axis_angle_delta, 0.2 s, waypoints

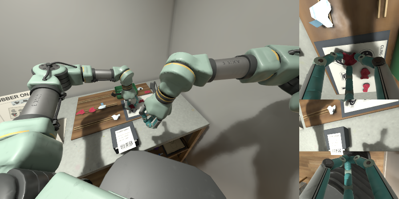R 337 98 199, -1 33 -94, 3 -94 -33, 0, tips 0 -9 147, 5 3 144, -8 1 146. L 532 285 43, 1 -1 -100, 50 86 0, 34, tips 0 24 147, 22 -13 147, -23 -12 147. Base. Camera 107 26 539, 71 21 -67, 28 -96 0

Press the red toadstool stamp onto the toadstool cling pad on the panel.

right position: -0.1 0.0 0.1; rotation: 0.26 -0.96 0.13 0.1; thumb: 0.0 0.5 -0.2; index: -0.2 -0.2 -0.1; middle: 0.6 0.0 -0.2
left position: 1.3 -2.2 3.3; rotation: -0.01 0.01 1.00 8.5; gripper: 2.0; thumb: 0.0 -0.8 -0.3; index: -1.2 0.7 -0.5; middle: 1.2 0.6 -0.5
base: 0.0 0.0 0.0
